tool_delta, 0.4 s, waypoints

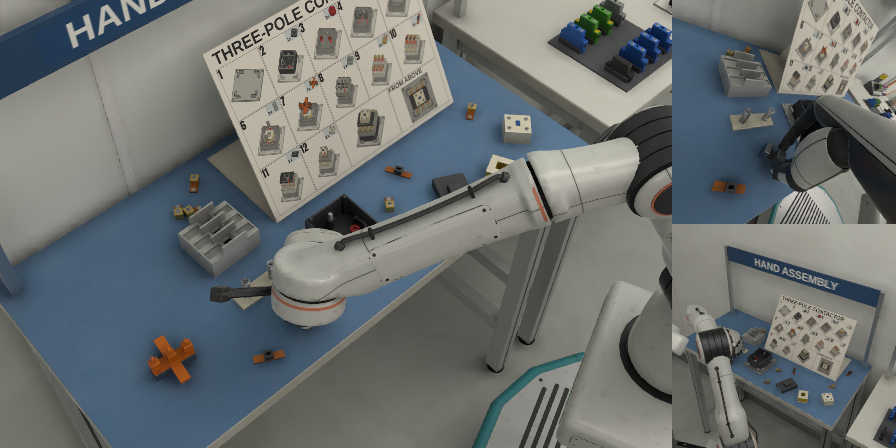R -47 1083 694, 0 100 0, 6 0 100, 10, tips 21 44 177, 22 88 178, 9 62 106, -14 57 94, -30 56 84. Base. Camera 1115, 0 79 62, 100 0 0

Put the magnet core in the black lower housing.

R500500500500500500490t501510499i501490499m500499497r500501497l501500498 B500500500
